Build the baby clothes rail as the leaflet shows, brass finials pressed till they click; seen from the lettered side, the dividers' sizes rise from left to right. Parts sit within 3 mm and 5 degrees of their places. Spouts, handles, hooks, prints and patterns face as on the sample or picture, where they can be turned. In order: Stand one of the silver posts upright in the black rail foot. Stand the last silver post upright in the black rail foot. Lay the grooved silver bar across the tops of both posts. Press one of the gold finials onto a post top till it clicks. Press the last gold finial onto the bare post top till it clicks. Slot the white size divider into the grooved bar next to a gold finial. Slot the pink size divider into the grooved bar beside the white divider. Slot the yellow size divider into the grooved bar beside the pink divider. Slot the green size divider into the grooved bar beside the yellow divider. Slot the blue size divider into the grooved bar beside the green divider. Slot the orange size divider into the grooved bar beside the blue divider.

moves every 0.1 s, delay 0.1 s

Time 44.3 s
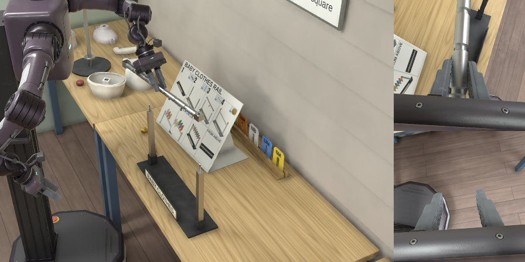C535 R380824609560577524537500407044e380715571 L465769687539579453425498434021e423728792

L517521455497509497500
L519527459497510497500
L518529464497510497500
L513527475497508497500
L507521486497505497500
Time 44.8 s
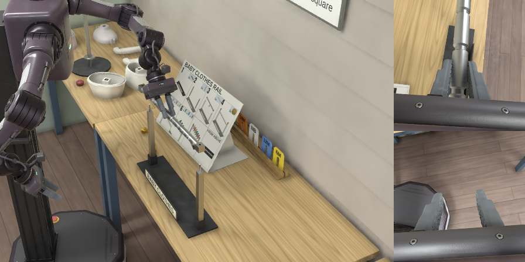C535 R380824609560577524537500407044e380715571 L474782662533575443414499449021e428734774

L502512496498503498500
hold
hold
hold
L499502501
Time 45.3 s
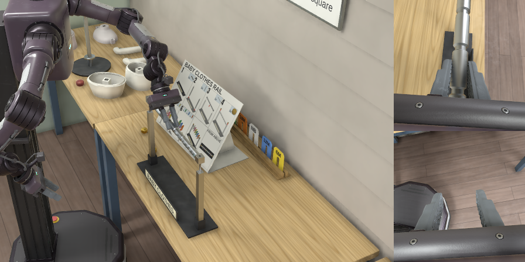C535 R380824609560577524537500407044e380715571 L477788658532573439411500454021e428736771

L499505501
L498505501
L498503501
L499503501
L499504501
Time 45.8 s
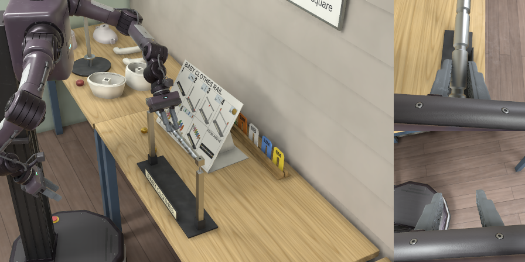C535 R380824609560577524538500407044e380715571 L477791658532573439411500454021e427737771

hold
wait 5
L499498502
hold
hold
hold
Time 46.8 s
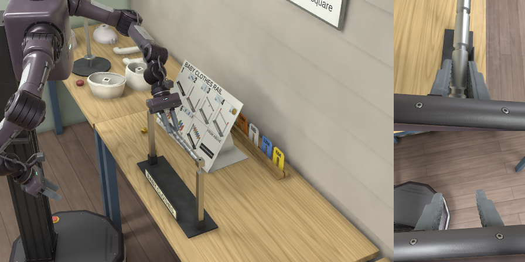C535 R380824609560577524538500407044e380715571 L477792658532573439411500454021e427738771

L498507501
L498516501
L498516501
L498511501500500500526
L499504501
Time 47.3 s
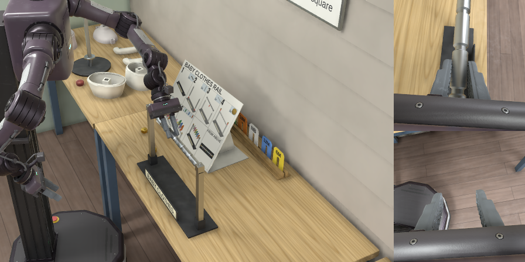C535 R380824609560577524538500407044e380715571 L477798658532573439411500454021e426740771

hold
hold
hold
L499500501
hold
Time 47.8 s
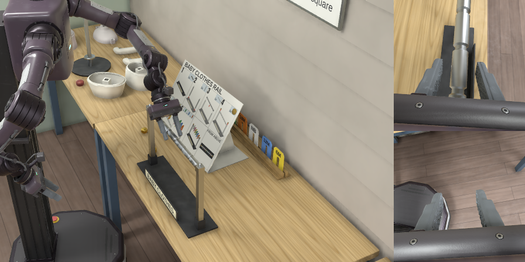C535 R380824609560577524538500407044e380715571 L477799658532573439412500453047e426740770

hold
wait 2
R502503516500500500508 L499483501
R506506533500499500500 L496469502500499500500
R509508544 L480469506500497500500
R509509549 L462479512501496501500
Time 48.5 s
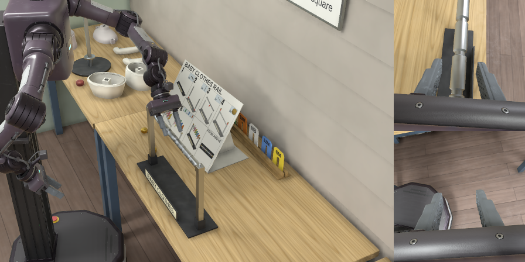C535 R382826616559577525538500408044e380718571 L476793658532573440412500453047e427738771

R509509552500499500500 L454491517501495501500
R509510552 L452503522501493501500
R511511552500499500500 L456512530501492502500
R512510552500499500500 L464516538501492502500
R514511551 L469519543501492502500
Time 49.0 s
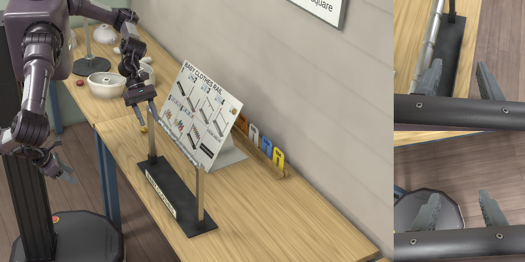C535 R387832643559577525539500408052e379736577 L454790668537575445418499443047e421741784

R515512550500499500500 L472519545501491502500
R516513549500498500500e506534525 L474519547502491501500
R518514547 L475519547502491501500
R520514546 L477520547501491501500
R521515545500499500500 L478520547501491501500
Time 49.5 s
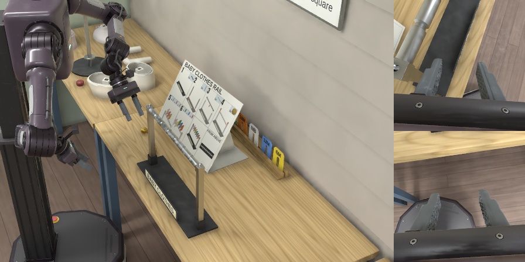C535 R396839671559577526541500409052e380756590 L438800693544577454429499430047e406743805

R523516544 L479520548501490501500
R525516543500499501500 L479520548501490500500
R527517542500498501500 L480520549500491500500
R528518540 L481520549500491500500
R530517538500499500500 L481519548501490500500
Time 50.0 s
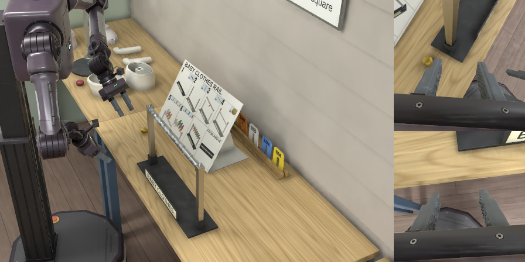C535 R408847693558577527543500410052e384769606 L428810717549578463441499419047e383735822

R531516538 L480518547501490499500
R533514537500499500500 L479518547500490499500
R535510536501498500500 L478518547500491499500
R537504533 L477517547500491499500
R540496529500499501500 L475516546500491500500
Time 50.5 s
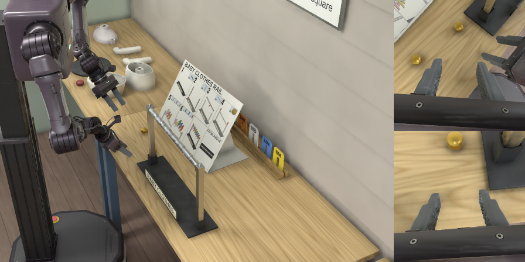C535 R428857717557577528545500411052e390776624 L415822746556578473458499409047e365726829

R542486521500499501500 L473514545501491500500
R541481513 L471512544501491499500
R532489506500499500500 L467510542500492499500
R520500503 L464508541500492499500
R509504501 L461504538500493499500
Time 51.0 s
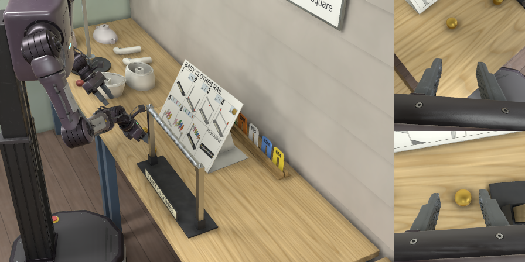C535 R449852728556577529546500411052e398776631 L400830771560578483473500404047e355718831

L457500534500494499500
L453495528500495499500
R499499499 L451490522500497499500
L451487519501497499500
L453487518
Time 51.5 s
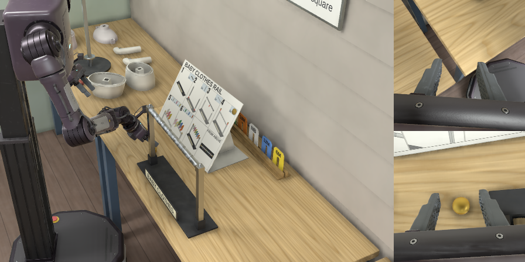C535 R452853728556577529546500411052e398776633 L376829789563577489483499401047e350713831

L462490514500498500500
L472493509
L485496504e496503499
hold
hold
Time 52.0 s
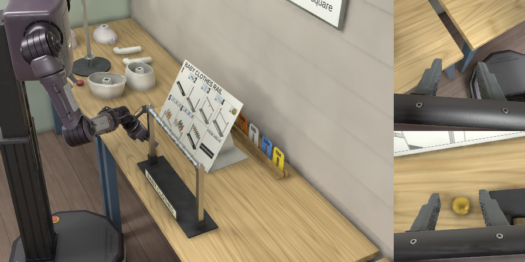C535 R452853728556577529546500411052e398776633 L358824796564577491486500401047e349714831

hold
hold
hold
L499500498
R500499498 L499501497
hold
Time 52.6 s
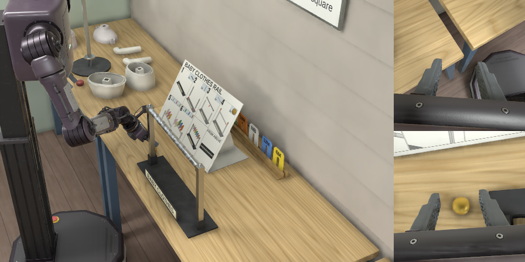C535 R452853728556577529546500411052e398776633 L358824796563577491486500401047e348714831

hold
hold
R499513500
R499526501
R499526500501499500500
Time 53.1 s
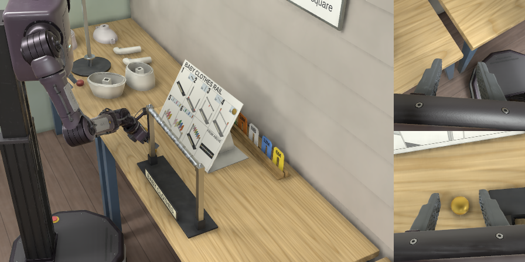C535 R452857728556577529546500411052e398776634 L358824795563577491486500401047e348714831

R499518499
R499510498500500500500
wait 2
R500499499500500500460
R500499499500500500460
R499499499500500500460
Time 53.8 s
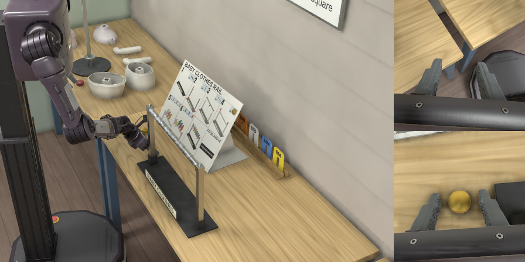C535 R452864728556577530547500412052e398777638 L358824795563577491486500401047e348714831

hold
hold
hold
R500500499500500500460
R500500499500500500469
hold
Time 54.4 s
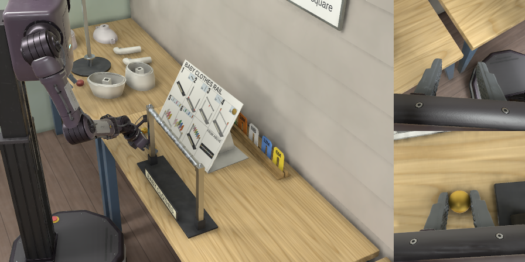C535 R452864728556577530547500412028e398777638 L358824795563577491486500401047e348714831

hold
L500499499
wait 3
R499484499
R496469497
R484468486501502500500
R470476472500504500500
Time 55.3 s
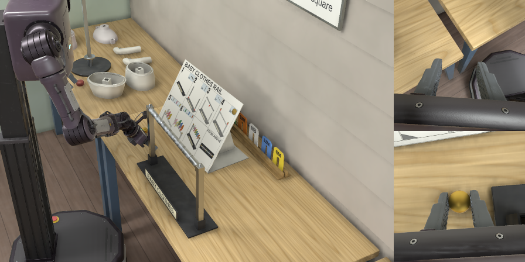C535 R451857728556578530547500412028e398776634 L358824796563577491486500401047e348714831

R461485465500504500500
R459492463500503500500e485494469
R461496460500503500500
R465497457500504500500
R475497451500504500500
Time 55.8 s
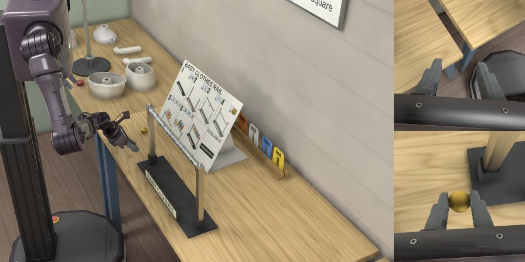C535 R432850709557578526541501409028e392772615 L358824795563577491486500401047e348714831

R485497447500504500500
R495496444500504500500
R503496444500504500500
R510496445500504500500
R513496446500504500500
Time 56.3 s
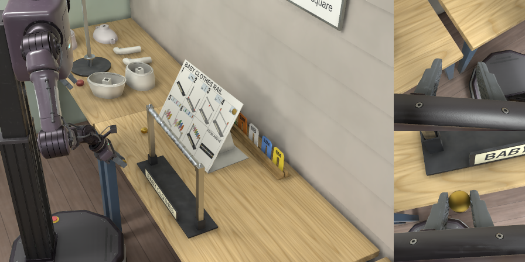C535 R426848681559578522534501406028e388760595 L358824795563577491486500401047e348714831

R517495447500503500500
R519495448500503500500
R522496448500504500500
R523496449500503500500
R524495450499503500500
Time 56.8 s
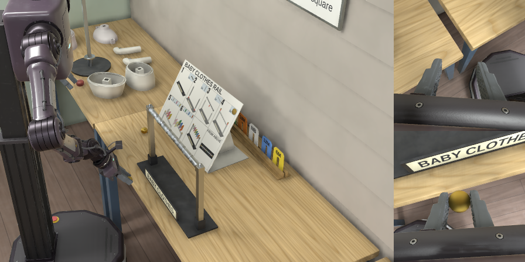C535 R436845652560578518528501404028e388742581 L358824795563577491486500401047e348714831

R525493450499503500500
R526491451500504500500
R527489452500504500500
R528486454500504500500
R530482456500504500500
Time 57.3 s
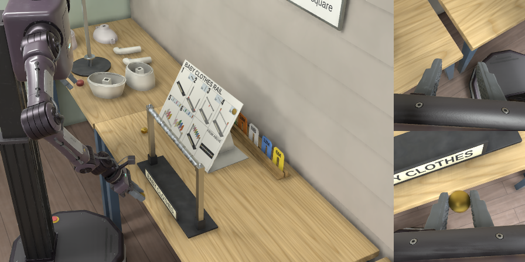C535 R451841625561578514522500402028e388726574 L358824795563577491486500401047e348714831

R531477461500505500500
R532472465500505500500
R531465474500506500500
R531459483500506499500
R529454495499505499500
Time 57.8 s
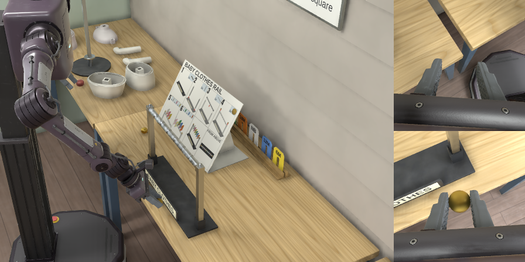C535 R469828605562578508512501401028e387714572 L358824795563577491486500401047e348714831

R526452504500505500500
R524451510500505500500
R523452513500505499500
R523453515500505499500
R524456514500505499500
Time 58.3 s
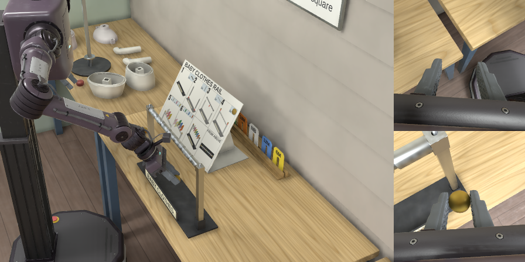C535 R484802607563578502502500400028e386706571 L358824795563577491486500401047e348714831

R522467512500504500500
R518481508500502500500
R510492504
hold
R499499500
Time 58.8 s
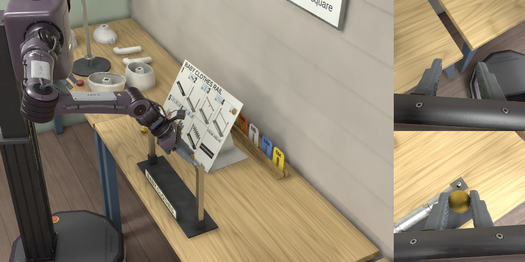C535 R494787613563577498497500400028e390711572 L358824795563577491486500401047e348714831

hold
R500499500
R505500499
R510501499
R512502500
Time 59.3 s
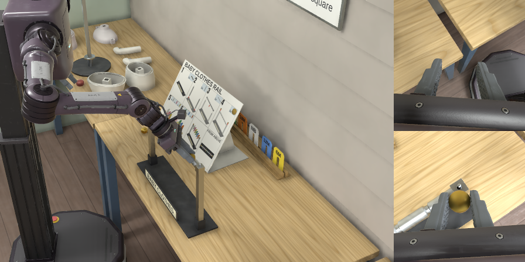C535 R495787613564577498497500400028e391712572 L358824795563577491486500401047e348714831

R512501499
R511502499
R509504500
R504505499
R500504500e503500501
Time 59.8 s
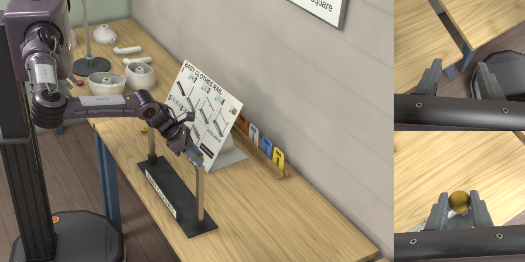C535 R502789613563577498497500400028e395717574 L358824795563577491486500401047e348714831

R499504500e502498500
R499504500
R498506500
R499506499
R499504499
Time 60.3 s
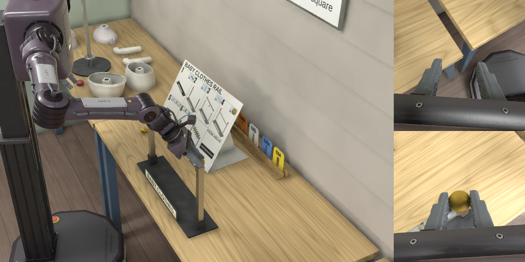C535 R502792613564577498497500400028e396717574 L358824795563577491486500401047e348714831

hold
hold
hold
R499506500
R499510500
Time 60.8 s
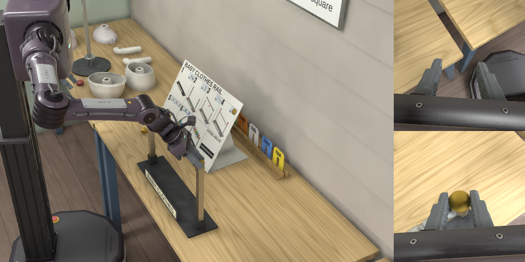C535 R502793613564577498497500400028e396717574 L358824795563577491486500401047e348714831

R497513499
R497516499
R498516499
hold
hold
R498511499
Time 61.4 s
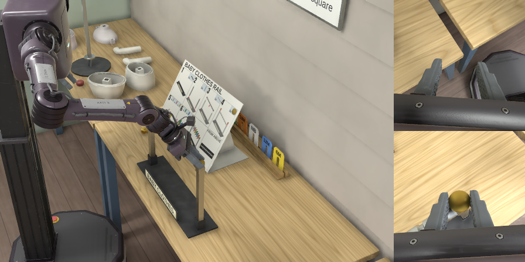C535 R502793613565576498497500400028e397718575 L357824796564577491486500401047e348714831

R498505499
R499500499
R498496499
hold
hold
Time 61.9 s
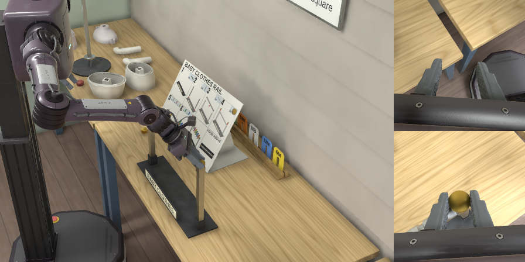C535 R503793613564577498497500400028e396717574 L358824795563577491486500401047e348714831

R497495500
hold
R498497500
hold
hold
R498500500
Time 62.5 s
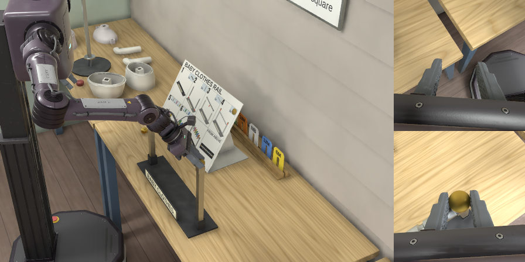C535 R502793612564577498497501400028e396717574 L358824795563577491486500401047e348714831

R498501500500500501518
R498501500
hold
hold
hold
hold
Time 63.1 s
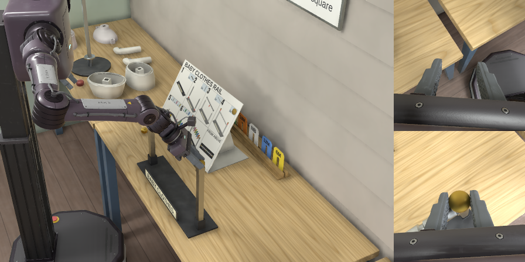C535 R502793612564577499497501400028e396717574 L358824795563577491486500401047e348714831

hold
hold
hold
hold
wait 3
R498499501
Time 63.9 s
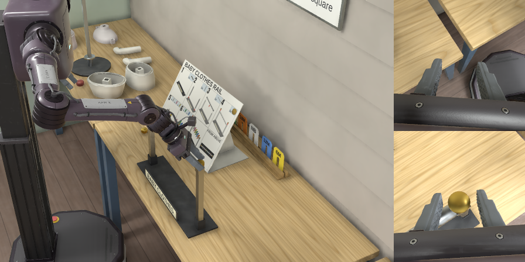C535 R502793612564577498497501400046e396717575 L358824795563577491486500401047e348714831

hold
hold
hold
R499484499 L513504493500502500506
R495472500500499500500 L527508487500504500500
R478483503500497500500 L537511483500506500500
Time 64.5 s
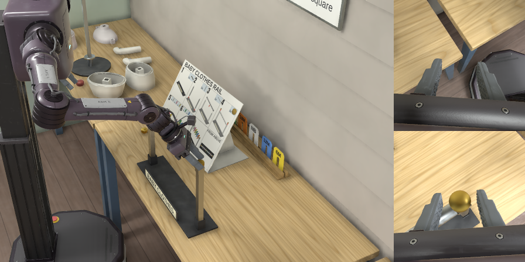C535 R502791613563577498497501400046e396716574 L360825794563577490485500401047e348714831

R459505505499496500500 L542513482500507501500
R451520505500497500500 L545514481500507501500
R452527506500497500500 L545515480500507500500
R454530506500497500500 L544516481500507500500
R455532507500497500500 L545517482500507500500
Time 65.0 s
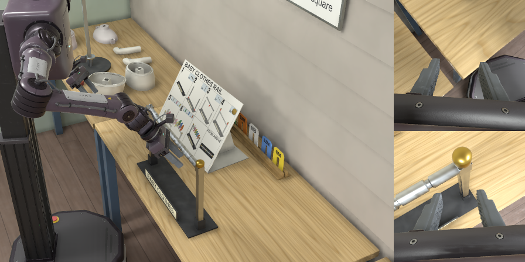C535 R483794615563577501503500400046e385705571 L384832784561577483473500404053e351714831

R455533507500496500500 L545518483500507500500
R456533508501495500500 L544518483500507501500
R457533508501495500500 L544517483500507501500
R457533510500495500500 L545515483500507500500
R457534510500495500500 L546512482500507499500
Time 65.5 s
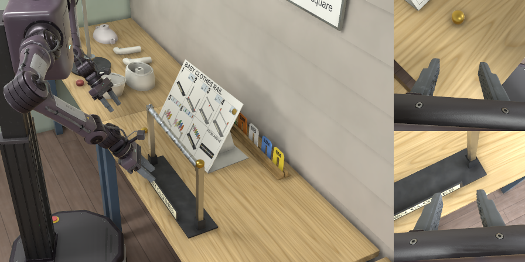C535 R458812619563578507510500401046e383702571 L409842775558578475460500408053e357724830

R457533509500494499500 L546509481500506500500
R455529507500493499500 L546508481500506500500
R451523503500494499500 L543508483500506500500
R448515499500494499500 L530512488500504500500
R446509495500494500500 L516514493500503500500
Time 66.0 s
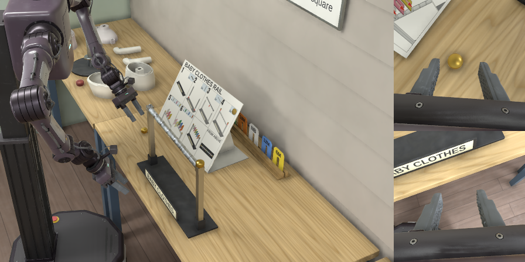C535 R434829622562577514521500402046e384712571 L435848765555577468449500414053e367736826

R446502491501495500500 L505510497
R446496489501496499500
R447492487500496499500
R448490485500495499500
R449490484500496499500
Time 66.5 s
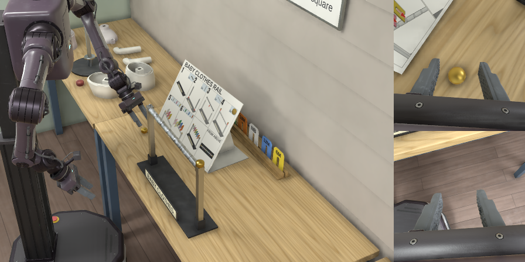C535 R404829617561577520531500405046e381712571 L439853763554577466447500415053e371740823

R451490485500496499500
R460491489500497500500
R471494493500498500500
R485497496
hold
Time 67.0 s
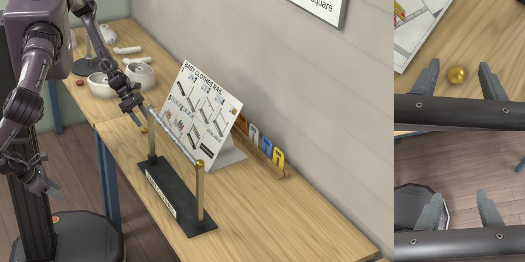C535 R381824610560577524537500407046e379714571 L439853763554577466447500415053e371740823

hold
hold
hold
hold
L498499502
hold
